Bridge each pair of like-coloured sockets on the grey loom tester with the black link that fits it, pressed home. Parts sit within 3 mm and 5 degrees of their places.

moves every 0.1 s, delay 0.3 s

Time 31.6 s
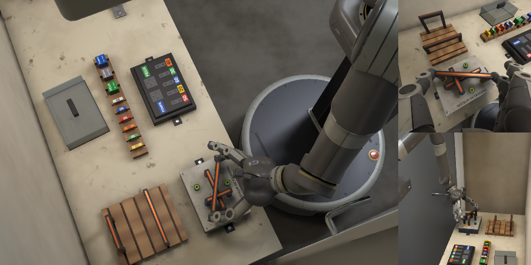C571 R512785312429570507510500600124t500423676i530596676m500570678r470597676e566641330

R499500500500500499500
hold
hold
hold
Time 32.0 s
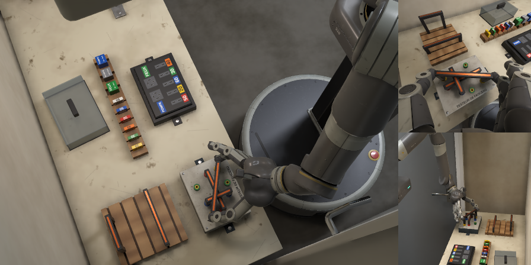C571 R513785312429570507510500600124t500423676i530596676m500571678r470597676e567641330

hold
R500499501499500499500
R500498501
R500498500
hold
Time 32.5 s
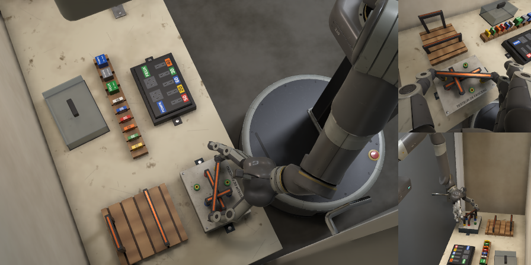C571 R512785312429570507510500600124t500423676i530596676m500571678r470597676e567641330

hold
R500499500t500527502m500458498
R500500500t500501500m500500501
Rt500498500m500501500
Rt500497500m500502500
Rt500497500m500502500
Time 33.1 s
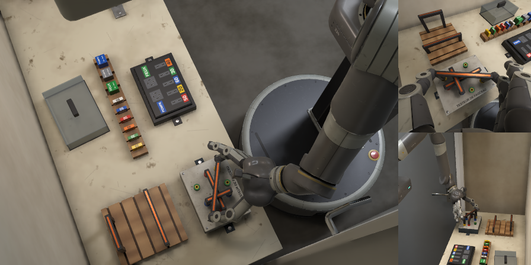C571 R513785312430571507510500600125t500423676i530596676m500571678r470597676e567640331

R500500501t500492500i500508496m500509500r500508496
Rt500490500i500517490m500513500r500516491
Rt500494500i500521487m500509500r500520487
Ri500519487r500516488
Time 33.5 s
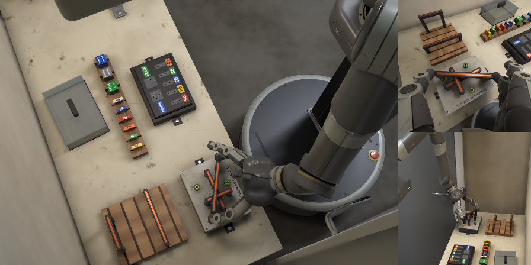C571 R512785312430571507510500599132t500420676i530596676m500574678r470597676e567640331

Rt500501500i500513490r500510492
R500498500t500504500i500508493m500496500r500511491
R498488499t500511500m500488500
R494478498500499500500t500511500m500488500
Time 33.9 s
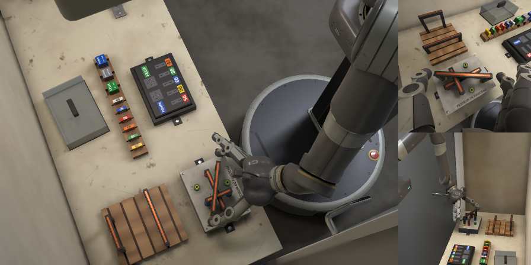C571 R512785312430571507510501599151t500412676i530619662m500586678r470614666e566640331

R480480492500496500500t500510500m500489500
R464488486500493500500t500507500m500496500
R455495482500491501500t500506500m500495500
R453498481500489501500t500499501i500500501m500492501r500500499
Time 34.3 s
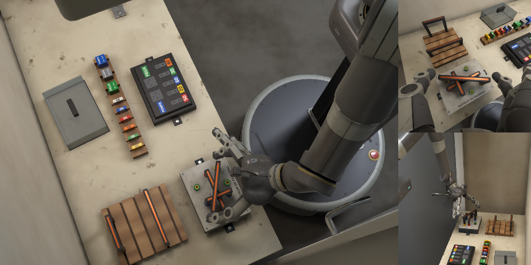C571 R511780312429571506509501600132t500420676i530624657m500576678r470623658e568636334

R455499482500487500500t500515503i500495504m500467500r500497502e476507512
R455499483499487500500t500502500i500501500m500500499r500501499e474508513
R454499483499487501500t500504500i500500499m500499500e475509512
R455500482499487501500t500497498m500517499r500508493e475512512
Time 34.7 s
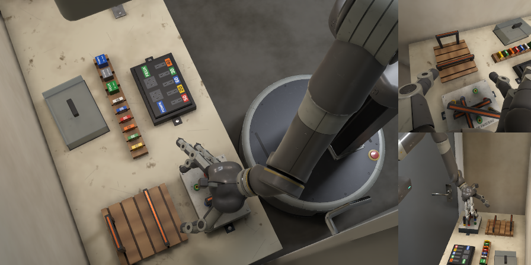C571 R494777304429570497496500600119t500427676i530625657m500569678r470624658e561637338

R456501481499487501500i500505496r500505496
R456502481499487500500
R458505483499489500500i500505496
R462509485499491501500i500504497
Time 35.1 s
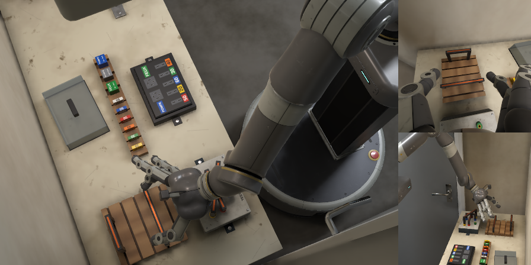C571 R471777295430569482475500597111t500430677i530620661m500564679r470623658e551641343

R474513489499494500500i500502498
R486513493500497500500
R494508497
R499503498499499500500
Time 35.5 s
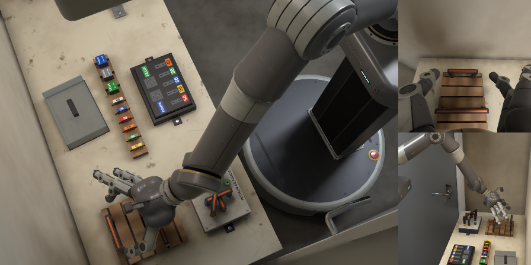C571 R454779287433569472461500592115t500430676i530625657m500568678r470625657e540649346

hold
hold
R499505500t500504500i500502498m500496500
R498510499t500505500m500495500
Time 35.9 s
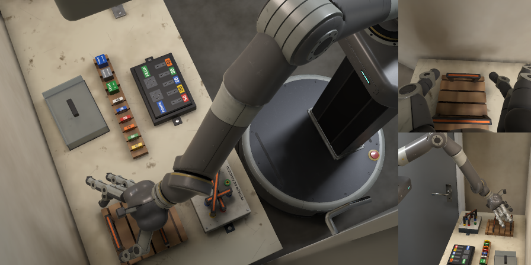C571 R451782286434569470459500591115t500430676i530623659m500568678r470625657e537654346

R497513499m500495500
R497513499m500495500
R499510500m500495500
R500507500t500502500m500495500
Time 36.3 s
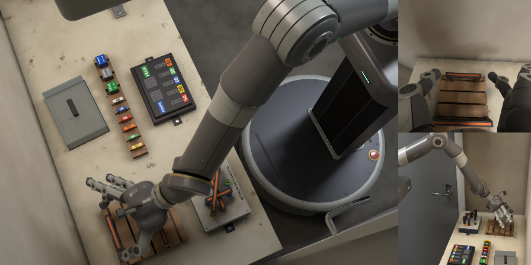C571 R451785286434569470459500591110t500432676i530622659m500566678r470625657e536656346

R500504500t500503500m500495500
Rt500504500m500495500
Rt500504500m500495500
Rt500504500m500495500
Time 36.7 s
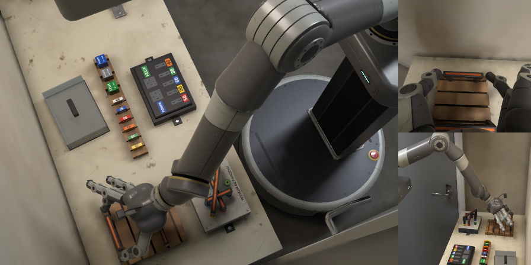C571 R450790285434569470459500591102t500435676i530622659m500560678r470625657e534660346

Rt500504500m500495500
Rm500495500
Rt500504500m500495500
Rt500516499i500501499m500475496r500496503
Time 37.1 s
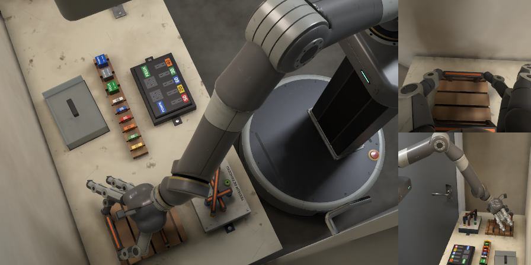C571 R450790285434569470459500591092t500439676i530622659m500554678r470625657e533660346

Rt500535495i500497502m500449486r500493506
Rt500549489i500494505m500432472r500493506
Ri500492506m500434472r500492506
Rt500551487i500494504m500432470r500492506
R500498500i500496503r500492506
R500491500i500499501m500431470r500492505
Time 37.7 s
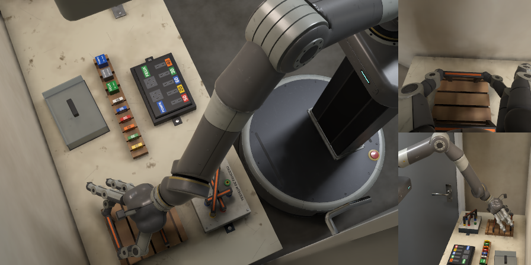C571 R450790285434569470459500591085t500441676i530618663m500550678r470621660e533660346

R500483500500499500500t500549488r500492505
R500472501500496500500r500492505
R500463502500491500500r500492505
R501455503500486500500i500499500r500492504
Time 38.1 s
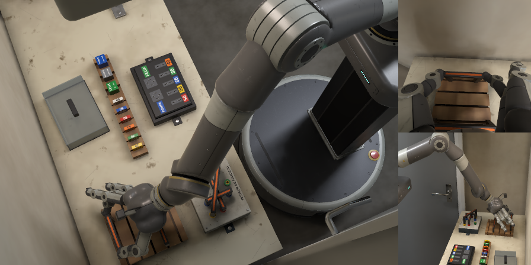C571 R450788285434569470459501591084t500443675i530608671m500550677r470610668e534659346

R504453505500483500500
R514463511500483500500
R525477516500483499500i500495503r500496501
R531487517500482499500i500493504r500497501
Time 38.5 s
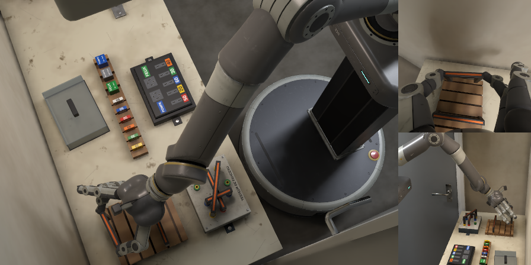C571 R450776285437569464451500587084t500443675i530608670m500550677r470602673e535647356

R531494518499482499500
R531499518499483499500
R533500519499482499500
R535500519499481499500i500498501
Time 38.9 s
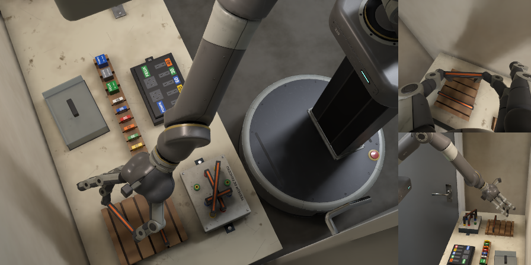C571 R458762290448569450430499572084t500443675i530605672m500550677r470595676e534638378

R537500520499480500500
R538500521499478500500
R540500522499477499500
R542499524499478499500
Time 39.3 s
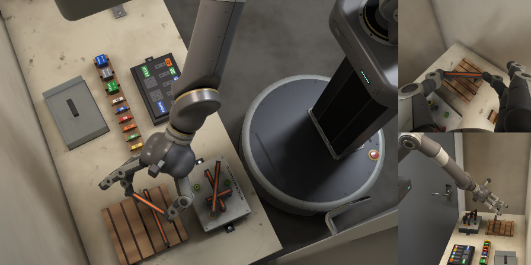C571 R475761299465570437412500548084t500443675i530600674m500550677r470594676e530641403

R543502524499478499500
R542509522499479499500e504538550
R535517519499482499500e501540538
R521527511500485499500e493542522
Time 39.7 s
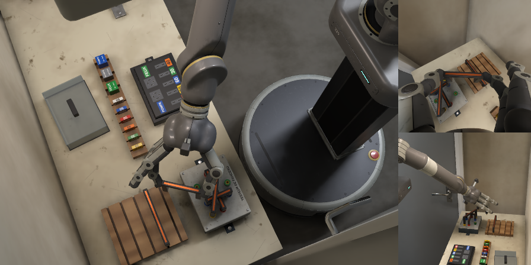C571 R490761308484569430402499522084t500442676i530599675m500550677r470594676e530650429

R509531504500489499500e488539509
R503526500500493499500
R501516500500496499500
hold
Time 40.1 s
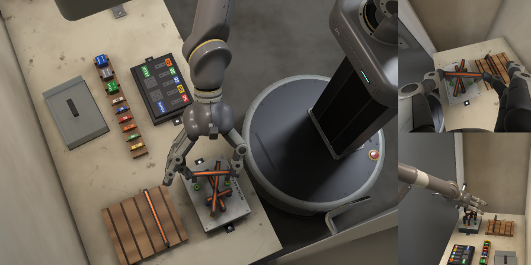C571 R507768318506569428400499491084t500442676i530599675m500550677r470594676e530666445

R500501501
R500500500
hold
R500500500
